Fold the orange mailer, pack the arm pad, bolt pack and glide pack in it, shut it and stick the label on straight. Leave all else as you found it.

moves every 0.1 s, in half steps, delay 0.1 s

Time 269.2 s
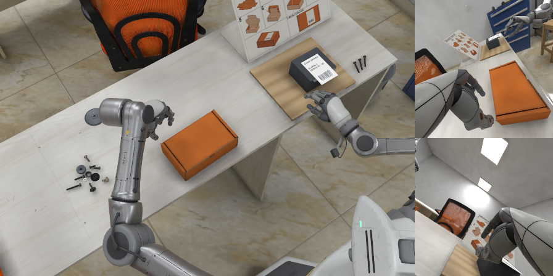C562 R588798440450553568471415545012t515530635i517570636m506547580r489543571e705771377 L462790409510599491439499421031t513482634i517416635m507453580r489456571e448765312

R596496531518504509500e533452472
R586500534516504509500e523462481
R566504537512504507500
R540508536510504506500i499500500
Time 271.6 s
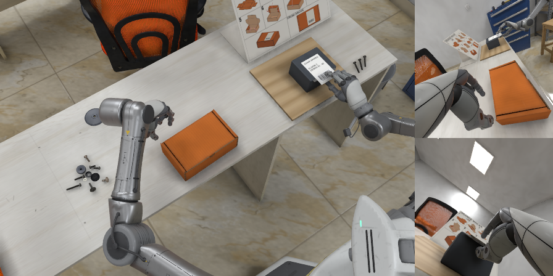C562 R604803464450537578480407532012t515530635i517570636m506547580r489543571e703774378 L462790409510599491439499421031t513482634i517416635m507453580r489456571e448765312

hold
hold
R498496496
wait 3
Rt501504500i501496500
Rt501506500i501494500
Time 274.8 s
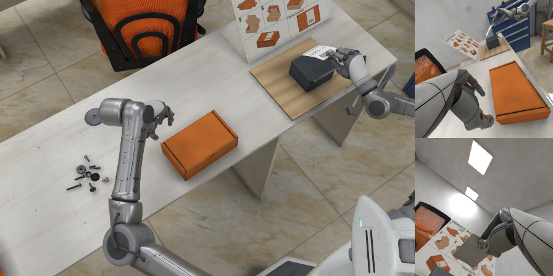C562 R599777470450538578480407532000t518546633i518555635m507549568r488547560e703761382 L462790409510599491439499421031t513482634i517416635m507453580r489456571e448765312

R464498470t503532483
R444502453500498500500t503532483e479534515
R429504439t503532483e471542519
R423504434500498500500t503532483e463552522
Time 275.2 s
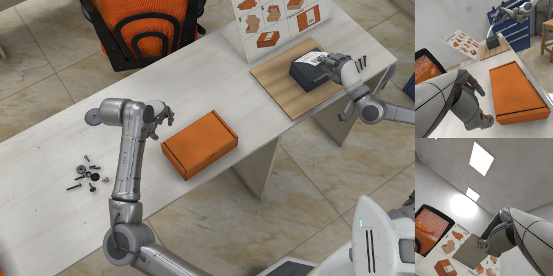C562 R588777461449538577479407532000t518546633i518555635m507549568r488547560e699768384 L462790409510599491439499421031t513482634i517416635m507453580r489456571e448765312

R421506432500496500500t503532483e457560522
R419506432t503532483e449564522
R419504432500496500500t503532483e441564523
R419504432t503532483e435564523
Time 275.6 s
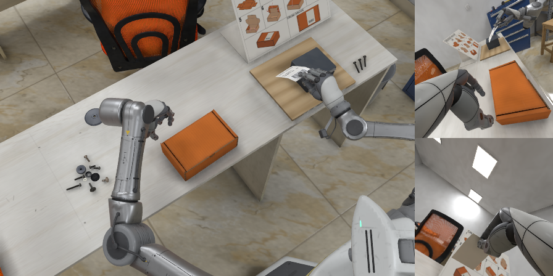C562 R570779447448538576479408532000t518546633i518555635m507549568r488547560e689781389 L462790409510599491439499421031t513482634i517416635m507453580r489456571e448765312

R419506432498496500500t503532483e427562524
R417506434t503532484e419564520
R415506436500498498500t503532484e411564516
R413506440t503532484i507465479e405560515
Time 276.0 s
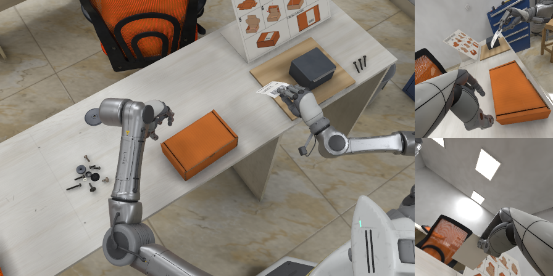C562 R552781433447539575478408532000t518546633i518555635m507549568r488547560e671795393 L462790409510599491439499421031t513482634i517416635m507453580r489456571e448765312

R411504442500498500500t503532484e399554513
R411504444t503531483e396548509
R411506446500498500500t503531483e394544501
R411506446t503531483e394538495
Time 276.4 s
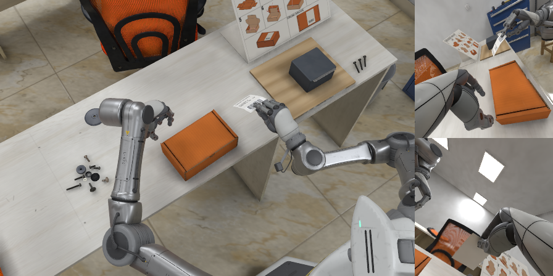C562 R532782421446539575478408532000t518546633i518556635m507549568r488547560e648807394 L462790409510599491439499421031t513482634i517416635m507453580r489456571e448765312

R411506446t503531484i507464478e393532491
R411506446500498500500t503531484e395526485
R413504448t503531484e399520483
R415504450t503531484e405514481
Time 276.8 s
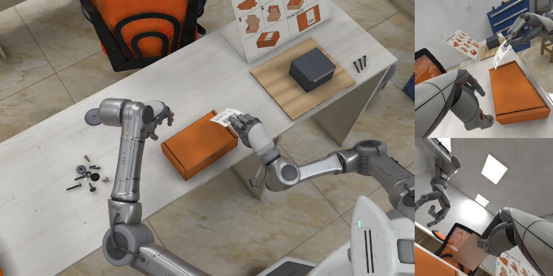C562 R512784409446539575477408531000t518546633i518556635m507549568r488547560e625813391 L462790409510599491439499421031t513482634i517416635m507453580r489456571e448765312

R430504457t503531484e421510480
R450502468498498500500t503530484e445506485
R473500481t503530484
R490500490t503530484
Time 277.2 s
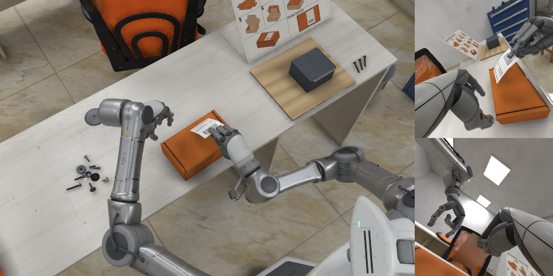C562 R500785402446539574477408532000t518546633i518556635m507549568r488547560e612815387 L462790409511599491439500421031t513482634i517416635m507453580r489456571e448765312

Rt503530484
Rt503530484
Rt503530484
Rt503530484
R504498500t503530484
R506498502t503530484
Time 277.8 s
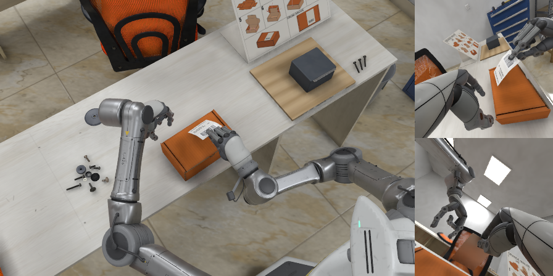C562 R500785402445539574477408532000t518546633i518556635m507549568r488547560e611815387 L462790409511599491439500421031t513482634i517416635m507453580r489456571e448765312

Rt503530484
Rt503530484
Rt503530484
Rt503530484
R502500500t503530484 L504498500
R502508500504500504500t503530484 L520498509504502498500
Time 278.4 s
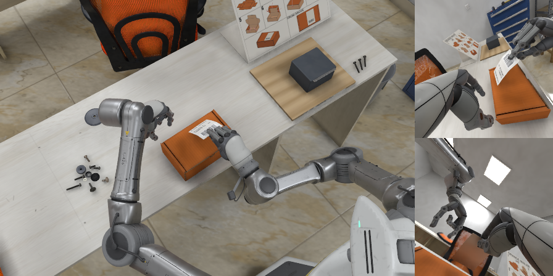C562 R500785402445539574477408532000t518546633i518556635m507549568r488547560e612815387 L462790409511599491439500421031t513482634i517416635m507453580r489456571e448765312

R502520498508502508500t503530484 L541496520508506496500
R500534498511502512500t503530484 L566494531510510492500
R498544498513500515500t503530484 L586492542514514489500
R500544496511500512500t503530484e506508492 L594492547515514489500
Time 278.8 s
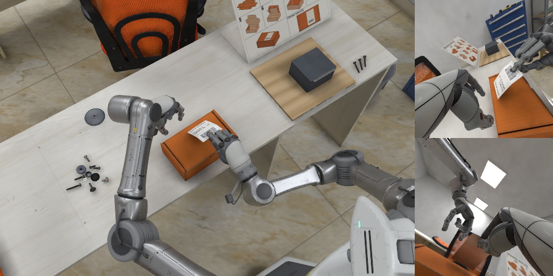C562 R500792402443529577485404525000t518546633i518556635m507549568r488547560e614817385 L475790416516599498433509426031t513482634i517416635m507453580r489456571e452768317

R502538494502500506500t503530484e502506492 L592492548515514489500
R502528494492500496500t503530484i508464477e502508490 L576494536514512491500
R504522496483500489500t503530484e501510488 L555496525512508493500
R502514496479500485500t503530484e499510488 L536504506
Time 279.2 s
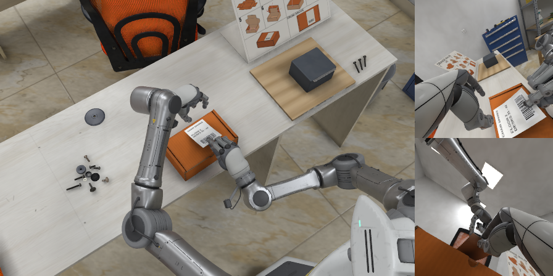C562 R500799401444533576484406529000t518546633i518555635m507549568r488547560e615819383 L492789425522597506428520434031t513482634i517416635m507453580r489456571e459771324

R502510498477500483500t503530484e496508490 L521516487
R500508500481500485500t503530484e494504492 L521530473
R500504502485500489500t503530484e492502496 L524540467
R500500500492500494500t503530484 L522542467
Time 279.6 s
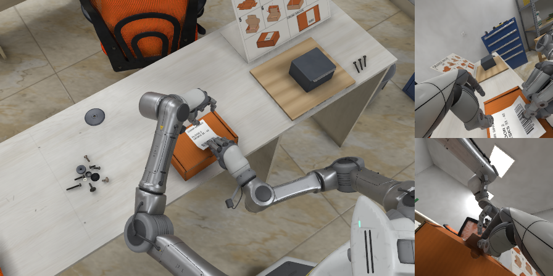C562 R500802401448549570474413542000t518546633i518555635m507549568r488547560e614821381 L497795421522597507428521434031t513482634i517416635m507453580r489456571e458777320

Rt503530484 L519536473
Rt503530484 L513528483
Rt503530484 L508524494
Rt503530484 L506522496
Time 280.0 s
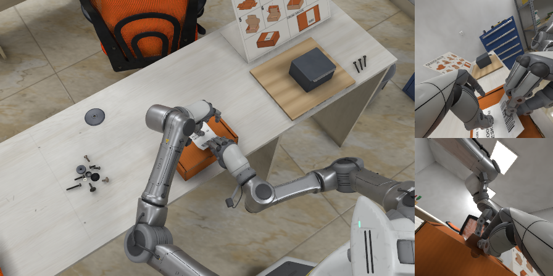C562 R500802401449551569473414543000t518545633i518555635m507549568r488547560e614821381 L499802417523597507428521434031t513482634i517416635m507453580r489456571e458783316

R502498498500500500500t503531484 L504520496
Rt503531484 L504526498t500501500
Rt503531484 L506528498
Rt503531484 L506528498t499503501
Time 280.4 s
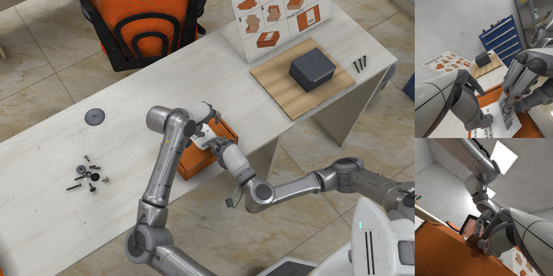C562 R500802401449551569473414543000t518545633i518555635m507549568r488547560e614821381 L499802417521598506428520434028t514479633i517416635m507453580r489456571e458783316

Rt503531484 Lt499504501
Rt503531484 Lt499505502
Rt503531484 L508528500t499506502
Rt502525488i506470483
Rt500510496i502488495 Lt499507502
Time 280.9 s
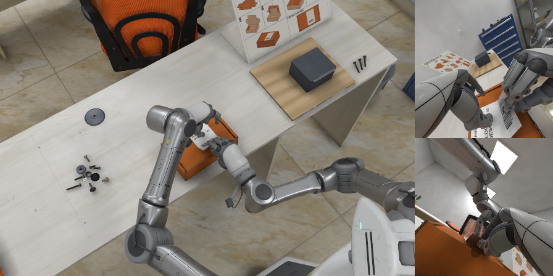C562 R500802401449551570473414543000t518545633i518555635m507549568r488547560e614821381 L499802417521598506428519434028t514479633i517416635m507453580r489456571e458782317

R502498498t500499500i500501500 L506528498
R504498496 Lt499507501
Rt500499500i500501500 Lt499508501
R504496496
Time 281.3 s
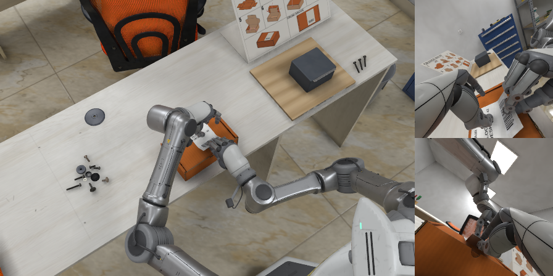C562 R500802401449551569473414543000t517543634i518556635m507549568r488547560e614821381 L499802417520598506428519434029t514480634i517416635m507453580r489456571e458782317

R506496496t500499499i500503500 Lt499509501
R506496494t499495499i499507500m500500502r500499503
R508496494t499493499i499509500m500498507r500499505 Lt498509501
R510496492t499493500m500499505r500499506 Lt498510501
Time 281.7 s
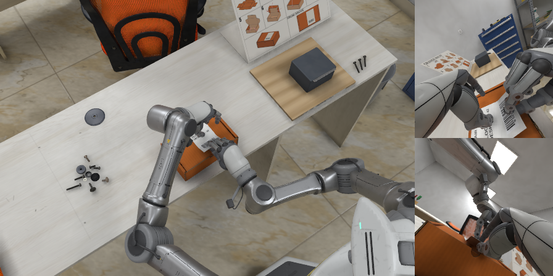C562 R500802400449551569473414543002t516537634i518561635m507549569r489546562e614821380 L499802417521598505428519434029t514480634i517416635m507453580r489456571e458782317

R510496490t499494500m500499507r500499506
R510496490i499502500m500500506r501499505
R509498488t499494500r501498504 Lt498511501
R511498487t499494501
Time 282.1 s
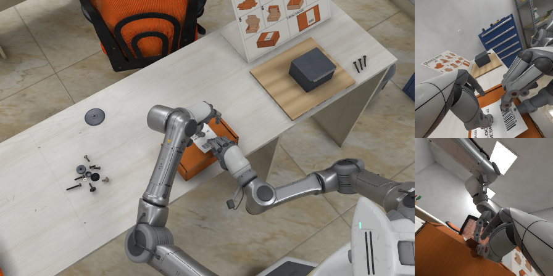C562 R501802400449550570474414543005t516535633i517566635m507547578r489544569e614821380 L499802417521598505428519433029t514480634i517416635m507453580r489456571e458782317

R511498485t499493501m500500502 Lt498512501
R511498485
R509498486t499493501
R511498485t499492501 Lt498512501
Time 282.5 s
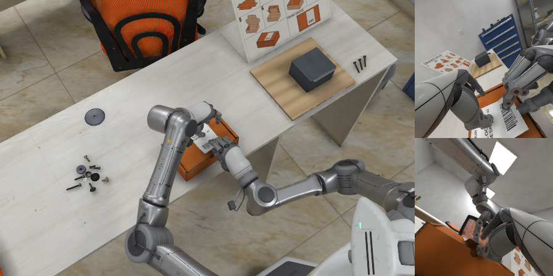C562 R502802399449550570474414543006t516535634i517567635m507547580r490543571e615822380 L500802416521598505428519433029t514480634i517416635m507453580r489456571e458782317

R511500485 Lt498513501
R511500485
R506500492
R504502496t499493501
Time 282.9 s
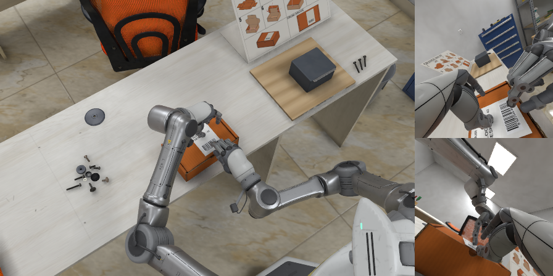C562 R504801396449550570474414543008t516533634i517567635m507547580r490543571e615823379 L500802416521598506428519433030t513481634i517416635m507453580r489456571e458782317

R504504496
R504504496
R504504496
R504502496t499495501 Lt498513501
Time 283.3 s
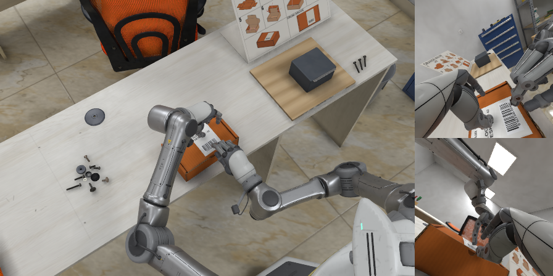C562 R504801395449550569474414543009t516532634i517567635m507547580r490543571e616823378 L500802417521598506428519433030t513481634i517416635m507453580r489456571e458782317

R504502496t500498501
Rt501505500e500496504
Rt501506499
hold
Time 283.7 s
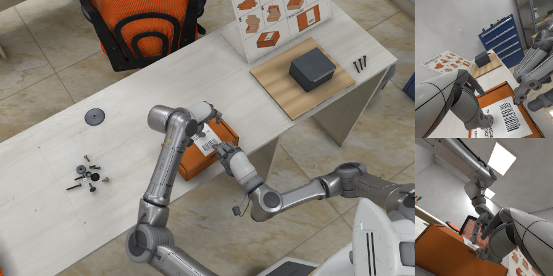C562 R505802395449550569473414543010t515531635i517567635m507547580r490543571e616823378 L500802417521598505428519433030t513481634i517416635m507453580r489456571e458782317

hold
Rt500501500
hold
R498502502
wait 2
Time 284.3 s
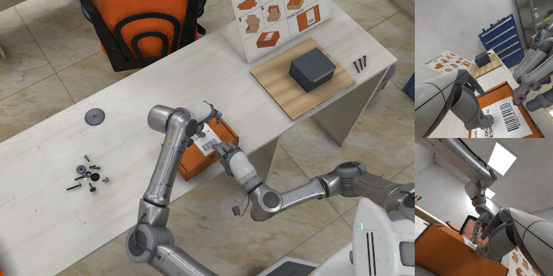C562 R505802395449551569473414543007t516534634i517567635m507547580r490543571e616823378 L500802417521598505428519433030t513481634i517416635m507453580r489456571e458782317

Lt498513500
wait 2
R504500496t499496500i499504500 L502516498
R510498492t499492500i500508500 L500502498
R526494493t499490500i500511500 L494490506
R544492498t498489500i500511500 L487480515
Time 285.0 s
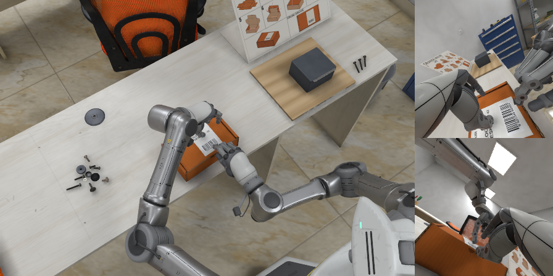C562 R506802394449551569473414543015t515529634i516572635m507547580r490543571e618824378 L500802417521598505428519433037t512488634i517416635m507453580r489456571e458782317

R563490515t498489500i499511500e559492515 L483484525t501497500
R574490534t499491500i500509500e577484524 L479500529t502491500
R576494546t499494500e585478524 L487514521t502490500
R572494545e583476522 L494520508
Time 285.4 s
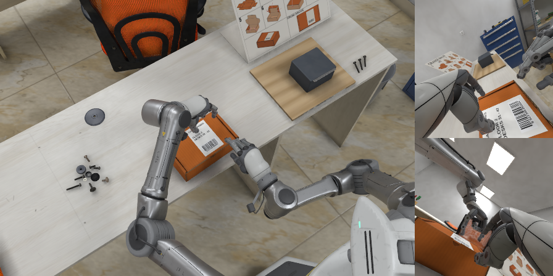C562 R520800399449551569473414543034t513516634i516585635m507547580r490543571e634821382 L495801423523597506428521434036t512487634i517416635m507453580r489456571e460779321

R558494533e565480515 L498516500
R537496522e543486510 L500514498t500498500
R517500511e518492505 L502504498
R504502504 L508490494
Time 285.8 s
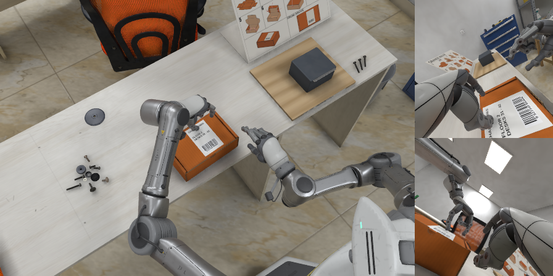C562 R530799406449551569473414543036t513515634i517587635m507547580r490543571e644818385 L495802423522597506428520434031t513481634i517416635m507453580r489456571e460779321

L519480477
L530476460
L538482448
L537490444t500501500
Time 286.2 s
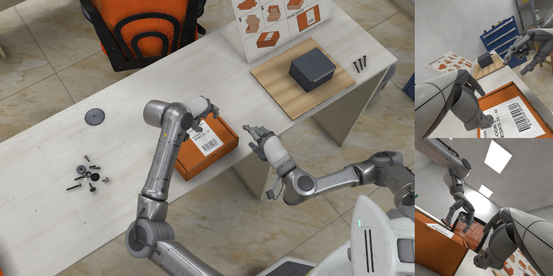C562 R531799406449551569473414543036t513515634i517587635m507547580r490543571e645818384 L500799418522597507428521434030t513481634i517416635m507453580r489456571e457782316

L536502450e486516469
L528510461
L517520477
L508528490
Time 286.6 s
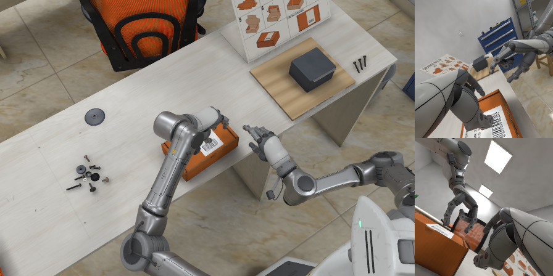C562 R531799406449551569473414543036t513515634i517587635m507547580r490543571e645818384 L506799408522597507428521434031t513482634i517416635m507453580r489456571e455786310

L502524498
L500512500
L500496498
L500480498500498498500
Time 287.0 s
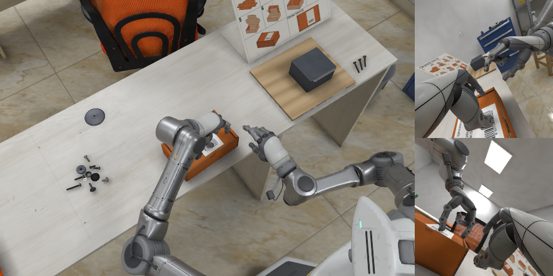C562 R531799406449551569473414543036t513515634i517587635m507547580r490543571e644818384 L507803407522597506428521434030t513481634i517416635m507453580r489456571e455787309

L489460488500492498500
L477450473496486498500
L460456456494478498500
L445466445492470498500
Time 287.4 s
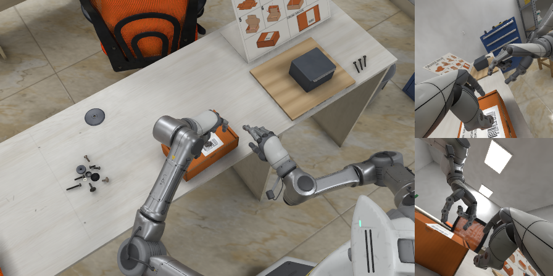C562 R531799406449551569473414543036t513515634i517587635m507547580r490543571e644818384 L503795404523597506434520428031t513482634i517416635m507453580r489456571e451783304

L439476437490466496500
L437478433490466496500
L437480433490464496500
L437480435488464497500
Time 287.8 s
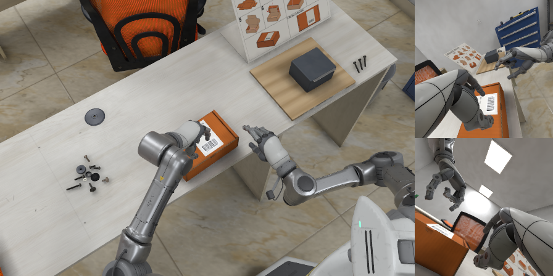C562 R530799406449551569473414543036t513515634i517587635m507547580r490543571e645818384 L489789390523597506455516412031t513482634i517416635m507453580r489456571e442782287

L437480435488464497500
L435480433488464497500
L437480433488464497500
L437478435488466497500
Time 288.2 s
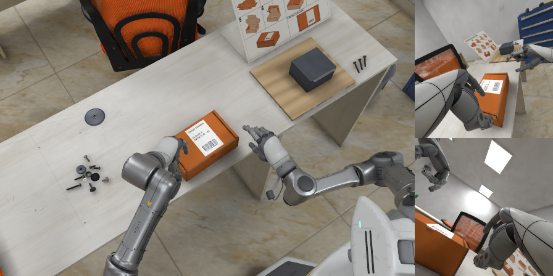C562 R530799406449551569473414543036t513515634i517587635m507547580r490543571e645817384 L475785375525597505482509402031t513482634i517416635m507453580r489456571e437777270

L439480437490466498500
L443482443490468498500
L458486456492476498500e496482458
L475490471494486498500
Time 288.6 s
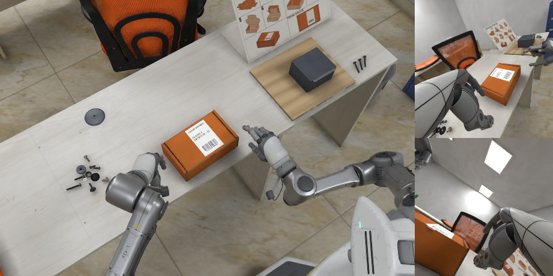C562 R530799406449551569473414543036t513515634i517587635m507547580r490543571e645817384 L462781362526597504507502400031t513482634i517416635m507453580r489456571e435771256

L489496486496494500500
L498496496498498500500
hold
hold
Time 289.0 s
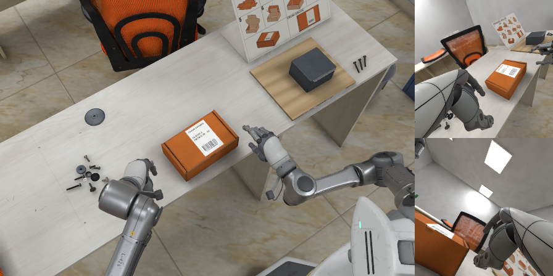C562 R530799406449551569473414543036t513515634i517587635m507547580r490543571e645817384 L459781360527596504512500401031t513482634i517416635m507453580r489456571e435770254

hold
hold
R504496498
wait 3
R514498505500506500500
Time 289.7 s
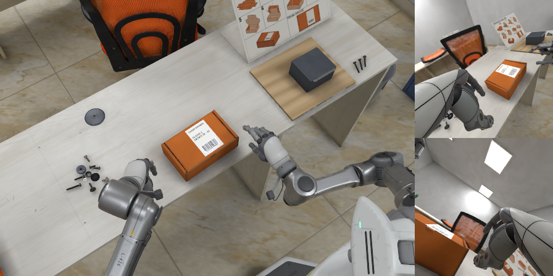C562 R531799406449551569473414543036t513515634i517587635m507547580r490543571e645817384 L459781360527596503512500401031t513482634i517416635m507453580r489456571e435770254

R531498513500512500500
R547496522500520500500
R561494529500526500500e518506491
R570494533500530500500e520504491
